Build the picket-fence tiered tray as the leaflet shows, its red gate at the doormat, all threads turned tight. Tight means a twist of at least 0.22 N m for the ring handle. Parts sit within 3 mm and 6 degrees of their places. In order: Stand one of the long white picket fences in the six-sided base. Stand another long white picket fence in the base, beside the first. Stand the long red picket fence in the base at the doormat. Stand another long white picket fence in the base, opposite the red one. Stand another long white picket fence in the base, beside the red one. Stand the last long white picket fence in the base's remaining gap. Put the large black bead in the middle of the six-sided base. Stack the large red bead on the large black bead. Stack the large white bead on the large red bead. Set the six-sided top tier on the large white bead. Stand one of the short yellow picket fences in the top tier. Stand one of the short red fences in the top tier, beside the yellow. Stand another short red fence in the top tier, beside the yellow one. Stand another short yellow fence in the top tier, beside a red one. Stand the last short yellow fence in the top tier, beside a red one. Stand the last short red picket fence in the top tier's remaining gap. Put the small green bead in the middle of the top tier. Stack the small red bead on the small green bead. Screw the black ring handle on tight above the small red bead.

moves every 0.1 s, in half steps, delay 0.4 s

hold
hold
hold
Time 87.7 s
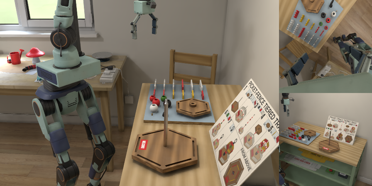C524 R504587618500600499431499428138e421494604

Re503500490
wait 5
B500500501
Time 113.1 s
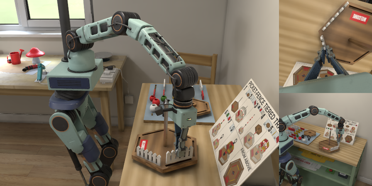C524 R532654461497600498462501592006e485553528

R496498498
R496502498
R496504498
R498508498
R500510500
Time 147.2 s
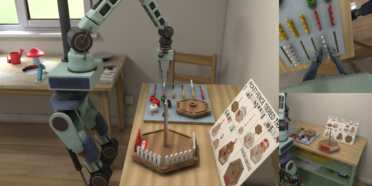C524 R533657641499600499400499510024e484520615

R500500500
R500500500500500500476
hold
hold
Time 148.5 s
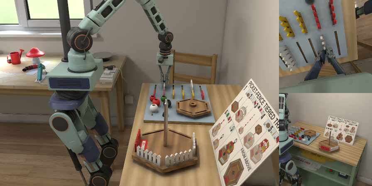C524 R533663642499600499400500510006e487523617

R482430435500516500500
R475450414500520502500
R470474400500524502500
R470490398498526502500
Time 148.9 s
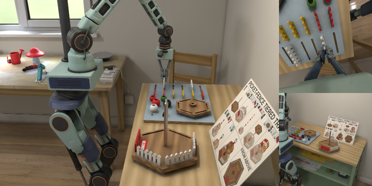C524 R533652639500600500401500512006e482517614

R471500396498526502500
R471504396498526502500
R471506394498526502500
R471506396498524502500
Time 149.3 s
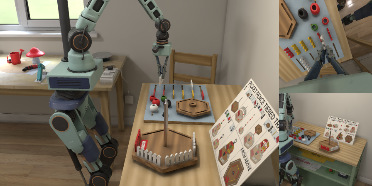C524 R527643620500600500404500527006e473507603

R471506396498524502500
R471506396498526500500
R471506396498526500500
R471506394498526502500
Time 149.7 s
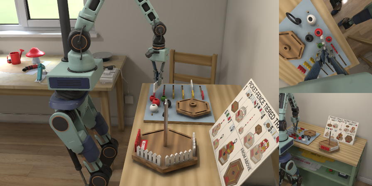C524 R520643597499600500411499546006e469503595

R473504394498526502500
R471506394498524502500e499504456
R475506394498524500500
R479506392498526500500
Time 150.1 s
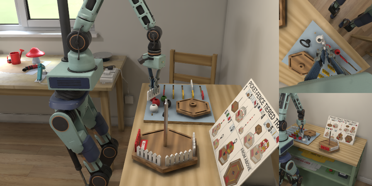C524 R514645578498600499420499560006e467502587

R487506393498526502500
R493506391498526502500
R505506392498524502500
R515504397496524500500
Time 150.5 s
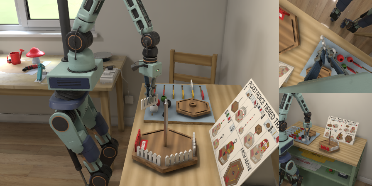C524 R508646552498600500435499576006e466503578

R520508407496522500500
R521512421498518500500
R518520441498512500500
R510524463498508500500e514524471
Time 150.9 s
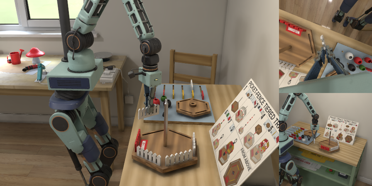C524 R507647528496600500450498587006e470507568

R505522482e507514480
R502516494
R502510500
R500504502
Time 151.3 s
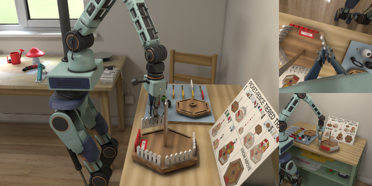C524 R511651513495600499461499592006e477514560

hold
hold
R500502500
hold
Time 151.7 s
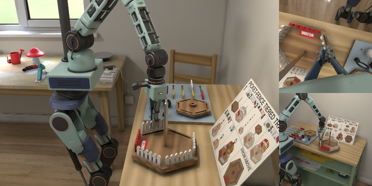C524 R511654511496600499462500592006e478517557

R500500500
hold
hold
hold
R500502502
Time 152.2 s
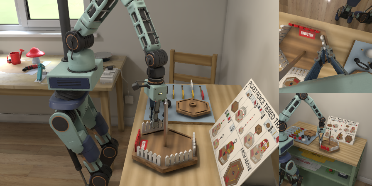C524 R511654512496600499462500592006e478517557

R500504506
R499506508500502498500
R500508504
R500508502
R500510502
R500508500
R502506500
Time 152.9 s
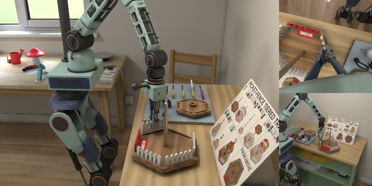C524 R511655513496600499462500593006e478517557

R504504500
R502506500500500498500
R498508500500500496500
R498508500502500494500
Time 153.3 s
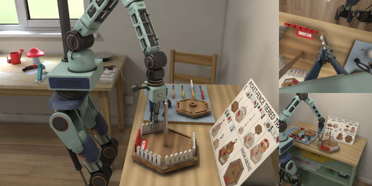C524 R511656513497600499463500593006e479518556

R498506500502500496518
R498504500
hold
hold
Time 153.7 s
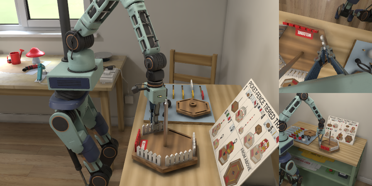C524 R511658513498600499463500593006e479518555

hold
hold
hold
hold
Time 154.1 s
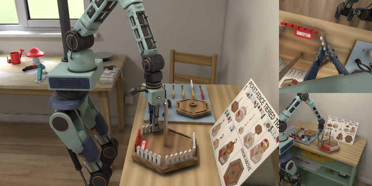C524 R511659513500600500463500593023e478518554

R500478500
R502454502
R509432517500496500500
R518422535500490500500
R530438562500484500500
R541462587500480502500
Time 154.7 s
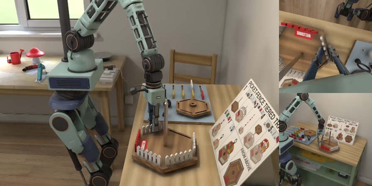C524 R511657513500600500463500593024e477517554

R548484597500476502500
R550496599502474500500
R550504599502474500500
R550506599500476500500
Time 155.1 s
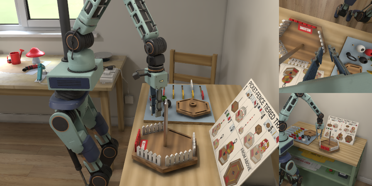C524 R514643518501600499458501591024e472509564

R551506604500476500500
R550506601502474500500e518508529
R548506599502474500500e520510527
R548506597500476500500e522512531
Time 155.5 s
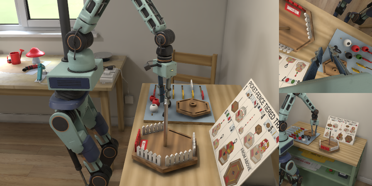C524 R525640541500600500440500580024e473507574

R550506601500476498500
R548508599502476500500
R550506599502474500500
R550506599502474498500
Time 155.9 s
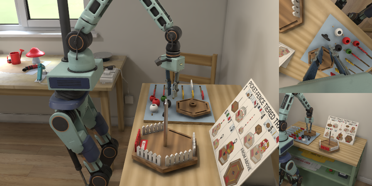C524 R536642563499600500426500568024e478509581

R550506601500474498500
R548506599500476500500
R548506599502476500500
R548506599502476498500
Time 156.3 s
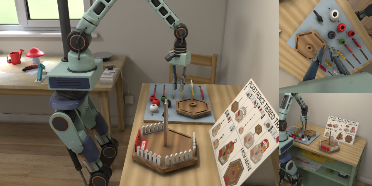C524 R547643585499600499415500553024e483513589

R550506601500474498500
R548508597500474498500
R544512589502478498500
R539514579502482500500
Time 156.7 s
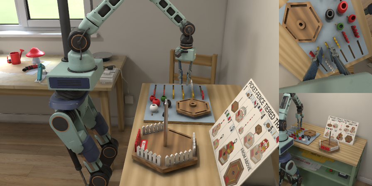C524 R558644607499600499407499536024e490520598

R530516562500484500500
R523518544500488498500
R513516523
R505516510502498498500
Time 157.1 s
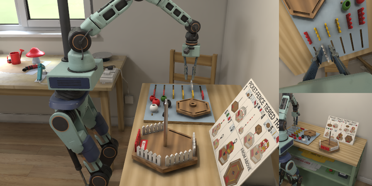C524 R568646627500600499402500518024e496530608

R502512502
hold
hold
R500500500
